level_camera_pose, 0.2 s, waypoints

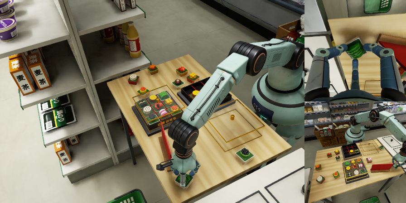R 35 882 534, -1 100 -1, 16 1 99, 47, tips 0 -31 147, 27 16 147, -27 16 147. Base. Camera 927, -6 67 74, 100 10 0
R509720384499600499516501599047t500500500i500500500m500500500 B500500500

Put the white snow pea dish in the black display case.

R509721384499600499516501599029t500507500i493496500m507496500
